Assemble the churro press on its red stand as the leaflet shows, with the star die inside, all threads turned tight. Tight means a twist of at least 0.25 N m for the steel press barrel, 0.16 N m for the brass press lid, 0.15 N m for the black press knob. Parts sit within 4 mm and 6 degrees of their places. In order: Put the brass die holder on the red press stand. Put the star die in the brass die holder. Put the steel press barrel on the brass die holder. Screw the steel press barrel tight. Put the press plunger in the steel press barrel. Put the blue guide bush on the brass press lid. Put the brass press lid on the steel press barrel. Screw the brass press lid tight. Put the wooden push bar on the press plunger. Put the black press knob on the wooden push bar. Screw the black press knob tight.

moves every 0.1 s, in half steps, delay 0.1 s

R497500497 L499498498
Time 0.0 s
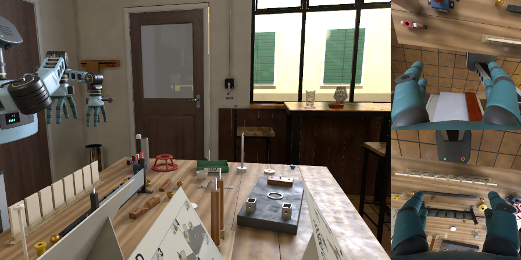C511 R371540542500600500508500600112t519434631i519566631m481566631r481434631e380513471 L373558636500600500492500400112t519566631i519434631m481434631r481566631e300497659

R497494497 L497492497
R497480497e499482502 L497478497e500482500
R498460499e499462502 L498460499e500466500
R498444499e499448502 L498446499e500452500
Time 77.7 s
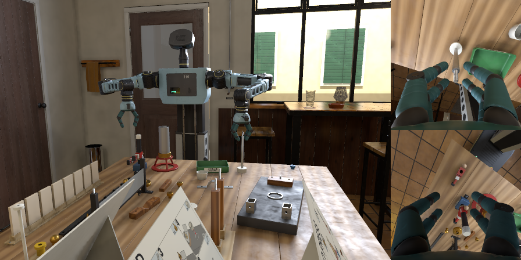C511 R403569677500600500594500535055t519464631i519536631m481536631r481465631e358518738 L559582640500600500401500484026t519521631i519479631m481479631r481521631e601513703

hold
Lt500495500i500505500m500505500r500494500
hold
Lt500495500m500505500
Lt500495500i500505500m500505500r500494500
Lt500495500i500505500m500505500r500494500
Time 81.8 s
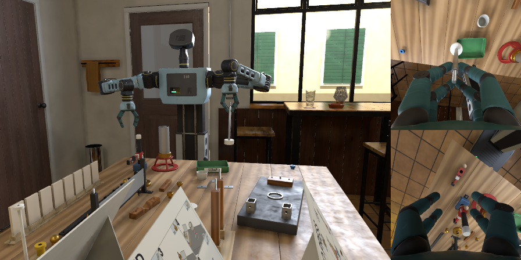C511 R403569677500600500594500535055t519464631i519536631m481536631r481465631e358518738 L539541644500600500400500509005t518509630i519488631m481494630r481504630e593513689

L381424528500532500500e423456413
Re501498498 L377432529500532500500e419442422
L375436528502532501500e412430429
L373442528501532502500e409420440
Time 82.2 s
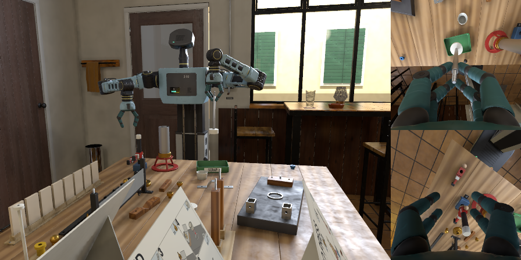C511 R403569677500600500594500535055t519464631i519536631m481536631r481465631e358517738 L519529647501600500404501527005t518509630i519488631m481494630r481504630e581505676

L371446529501532502500e404412451
L366454530499532502500e400408463
L366460530499530502500e393406473
L364468529499530502500e387414482
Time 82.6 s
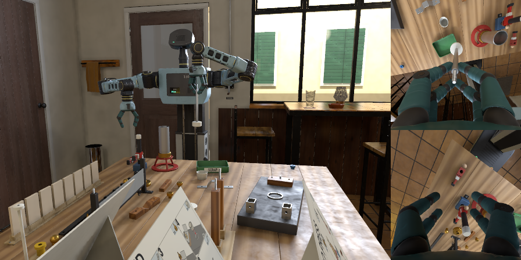C511 R403569677500600500594500535055t519464631i519536631m481536631r481465631e358517738 L498520652501600500410501544005t518509630i519488631m481494630r481504630e565490669

L364476529499530502500e380438484
L369488528499530504500e377462485
L375500528499530504500e382482489
L393512523499528504500
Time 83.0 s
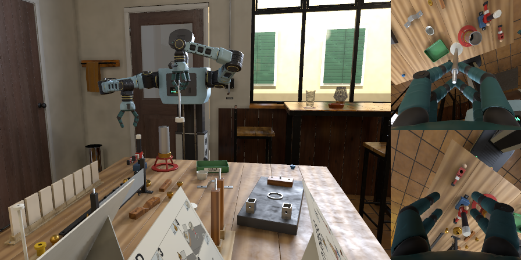C511 R403569677500600500594500535055t519464631i519536631m481536631r481465631e358517738 L475516656502600501419501559005t518509630i519488631m481494630r481504630e546482666

L415520519499526504500
L442520514499520504500
L461518512499514504500
hold
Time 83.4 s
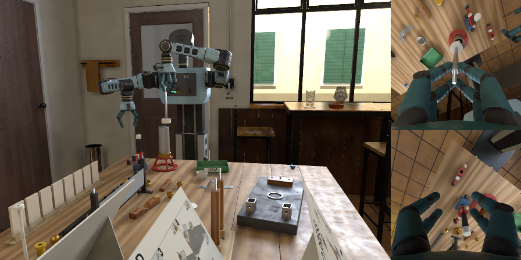C511 R403569677500600500594500535055t519464631i519536631m481536631r481465631e358517738 L461519659501600500428501569005t518509630i519488631m481494630r481504630e535482665

hold
hold
Lt501479489
hold
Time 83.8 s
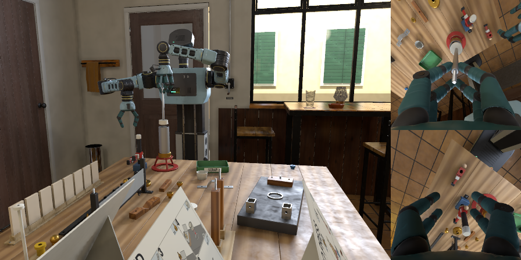C511 R403569677500600500594500535055t519464631i519536631m481536631r481465631e358517738 L459520659500600500430500571005t518509630i519488631m481494630r481504630e534483665

hold
L504500501
hold
L504502499
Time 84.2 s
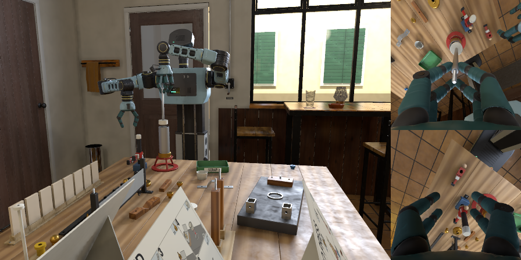C511 R403569677500600500594500535055t519464631i519536631m481536631r481465631e358517738 L459520659500600500430500571005t519510631i519488631m481494630r481504630e534483665

L504504499
L504504499
L504504499i500535476
hold
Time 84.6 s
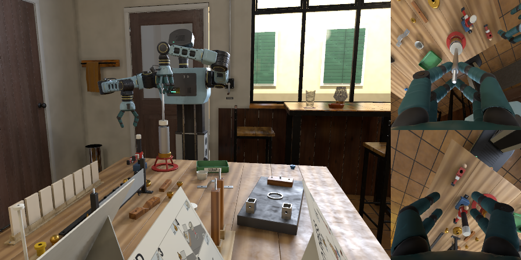C511 R403569677500600500594500535055t519464631i519536631m481536631r481465631e358517738 L459521658500600500429500571005t519510631i519488631m481494630r481504630e535483665

hold
hold
L505498504
L507498506
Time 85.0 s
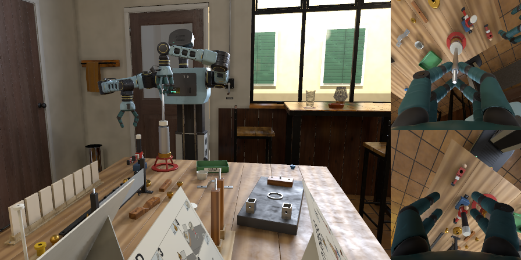C511 R403569677500600500594500535055t519464631i519536631m481536631r481465631e358517738 L459522658500600500429500571005t519510631i519488631m481494630r481504630e535483665

L508498509
L508500509
hold
hold
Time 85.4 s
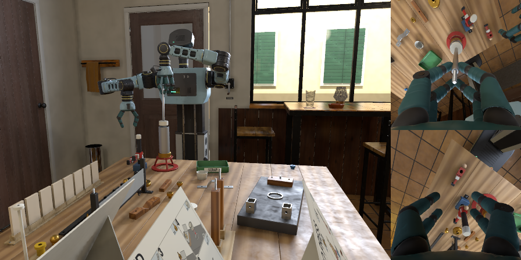C511 R403569677500600500594500535055t519464631i519536631m481536631r481465631e358517738 L460522659500600500430500571005t519510631i519488631m481494630r481504630e536483665

L503498503
hold
hold
hold
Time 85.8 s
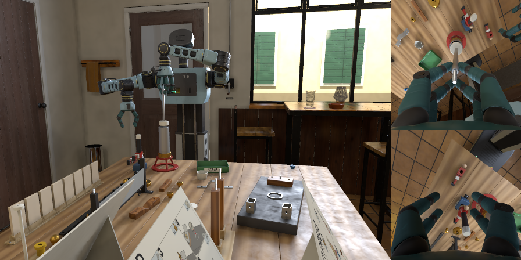C511 R403569677500600500594500535055t519464631i519536631m481536631r481465631e358517738 L460522659500600500430500571005t519510631i519488631m481494630r481504630e536483665

hold
L505498504
hold
hold
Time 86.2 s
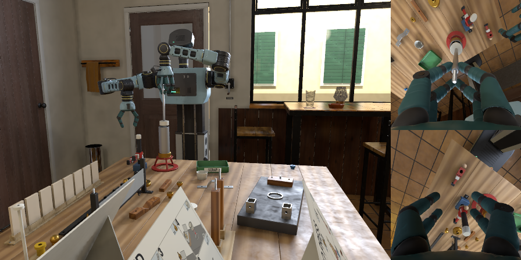C511 R403569677500600500594500535055t519464631i519536631m481536631r481465631e358517738 L460522659500600500430500571005t519510631i519488631m481494630r481504630e536483665

hold
L502498501
L501498498
L501498498
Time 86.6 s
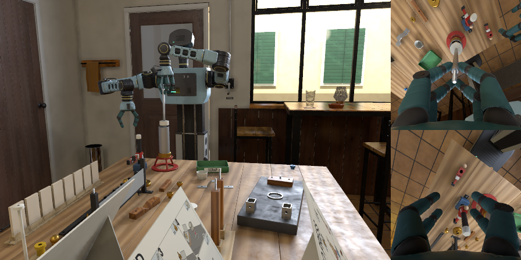C511 R403569677500600500594500535055t519464631i519536631m481536631r481465631e358517738 L460522659500600500430500571005t519510631i519488631m481494630r481504630e535483665

L501498498
hold
L502498501
hold
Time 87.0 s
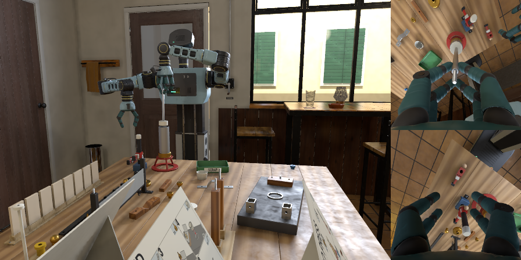C511 R403569677500600500594500535055t519464631i519536631m481536631r481465631e358517738 L460522658500600500429500571005t519510631i519488631m481494630r481504630e535483665

hold
hold
L505504504t500479489i501535475
L505508504
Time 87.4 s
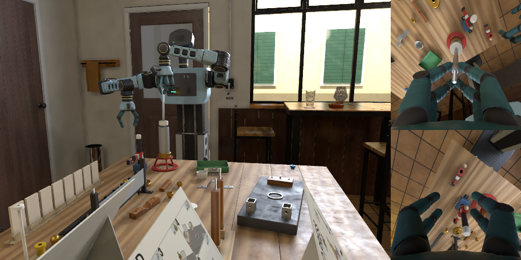C511 R403569677500600500594500535055t519464631i519536631m481536631r481465631e358517738 L460522658500600500429500571005t519510631i519488631m481494630r481504630e535484665

L505512504
L503512503
L503514503
L503514503
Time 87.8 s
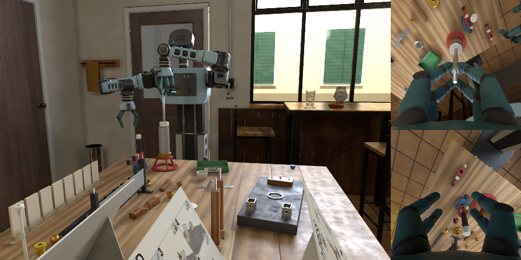C511 R403569677500600500594500535055t519464631i519536631m481536631r481465631e358517738 L460524659500600500430500571005t518510631i519489630m481494630r481504630e535485665

L503514503
L504512501
L504512501
L503512503
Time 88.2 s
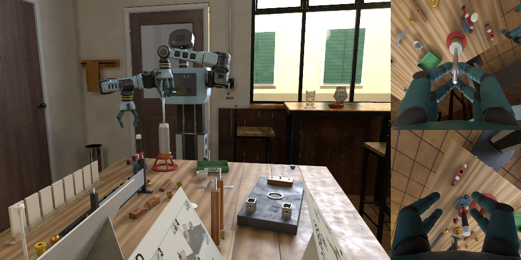C511 R403569677500600500594500535055t519464631i519536631m481536631r481465631e358517738 L460526659500600500430500571005t518510631i519489630m481494630r481504630e536486664

L503508503
hold
hold
hold
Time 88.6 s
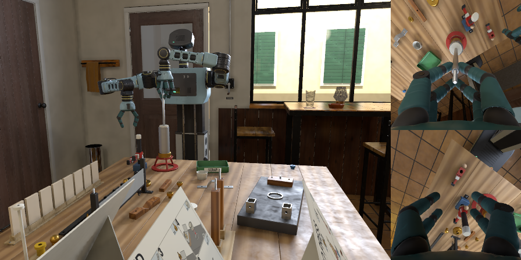C511 R403569677500600500594500535055t519464631i519536631m481536631r481465631e358517738 L460528659500600500430500571005t518510631i519489630m481494630r481504630e536486664

L504504501
L504512501
L503526503
L503540503i501535475
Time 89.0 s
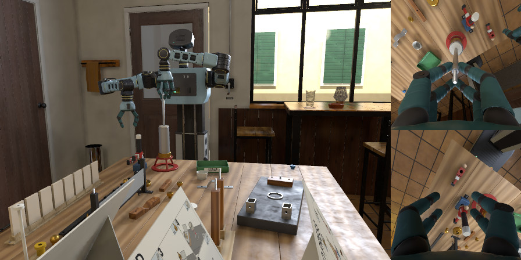C511 R403569677500600500594500535055t519464631i519536631m481536631r481465631e358517738 L460529659500600500429500571005t518510631i519489630m481494630r481504630e536487664

L503556503i501535475
L503570503i501535475
L503582503i501535475
L503586503i501535475
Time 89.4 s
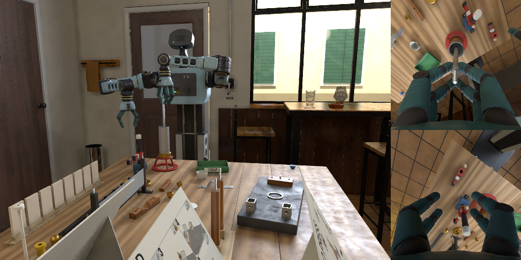C511 R403569677500600500594500535055t519464631i519536631m481536631r481465631e358517738 L460539659500600500429500571005t518510631i519489630m481494630r481504630e537492662

L503586503i501535475
L503582503i501535475
L503574503i501535475e493526496
L505562504i501535475
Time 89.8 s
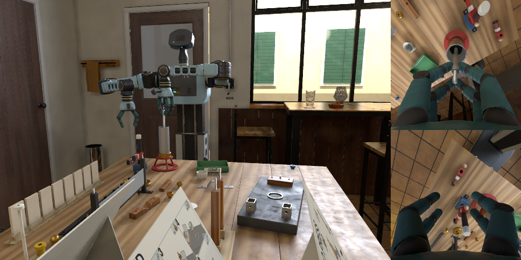C511 R403569677500600500594500535055t519464631i519536631m481536631r481465631e358517738 L460553659500600500429500571005t518510631i519489630m481494630r481504630e537498661

L503544503i501535475
L503528503i501535475
L503514503i501535475
L503506503i501535475
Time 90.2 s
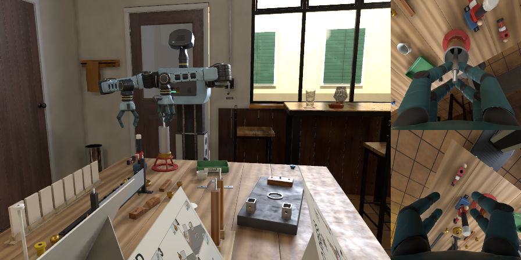C511 R403569677500600500594500535055t519464631i519536631m481536631r481465631e358517738 L460561659500600500430500571005t518510631i519489630m481494630r481504630e537500661

Li502535475
Li502535475
Lt500479489i502535475
Li502535475
Lt500489495i501520490m500517491r500483490
L504498501t501500500i500499500m500501500r500501500
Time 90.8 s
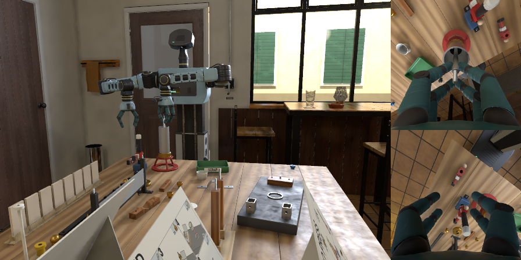C511 R403569677500600500594500535055t519464631i519536631m481536631r481465631e358517738 L460561659500600500430500571006t518510631i519488630m481494630r481504630e537500661

Lt500502500i500498500m500498500r500502500
Lt500504500i500496500m500496500r500504500
Lt500510500i500490500m500488500r500513500
Lt500511500i500489500m500488500r500514500
Lt500507500i500494500
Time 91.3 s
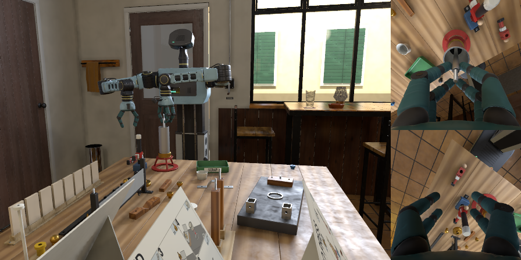C511 R403569677500600500594500535055t519464631i519536631m481536631r481465631e358517738 L460561659500600500430500571019t518517631i519482631m481487631r481512631e537500661

Lt500502500i500499500
Lt500499500r500503500
hold
R502500501500496500500t500494500i500506500m500506500r500493500 L501496502
R495508496500474500500t500493500i500507500m500507500r500492500 L501484502
